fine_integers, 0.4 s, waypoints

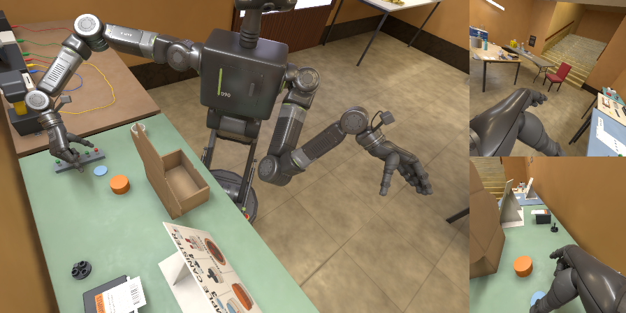R 356 -476 918, -16 55 -82, 96 27 0, 70, tips 15 -11 123, 15 105 124, 6 43 74, -10 40 66, -22 39 60. L 389 498 1185, 81 27 -51, 25 -96 -12, 96, tips 15 12 123, 21 -106 124, 4 -106 125, -13 -107 122, -28 -104 102. Base. Camera 817 65 1648, -66 -2 -76, -20 97 14
35556,-47591,91811,-15744,-20823,-4964,6987,1510,-1057,12346,1521,10517,12388,603,4344,7443,-961,4045,6576,-2159,3899,5995,38930,49798,118492,-25434,-2346,-14107,9600,1502,1196,12309,2112,-10565,12424,395,-10618,12530,-1256,-10691,12154,-2815,-10437,10222,0,0,0

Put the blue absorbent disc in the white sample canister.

34705,-49192,86725,-14998,-21255,-4762,4156,1520,1019,11327,1526,8454,11713,594,4309,7411,-960,4038,6526,-2144,3899,5999,38852,49770,118528,-25430,-2390,-14134,9600,1500,1194,12310,2112,-10562,12425,395,-10616,12531,-1258,-10692,12153,-2816,-10435,10223,-1,6,1
